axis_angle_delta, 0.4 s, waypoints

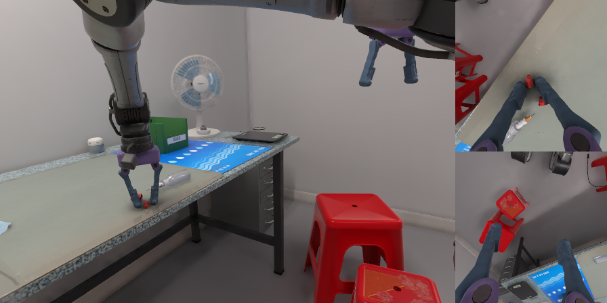R 445 5 254, 0 0 -100, 0 100 0, 100. L 502 567 15, -2 -1 -100, -18 98 0, 18. Camera -107 471 272, 95 -16 -25, -18 -98 -5

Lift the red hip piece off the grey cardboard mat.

right position: 0.0 0.0 0.0
left position: 0.0 0.0 -0.1; gripper: 0.0
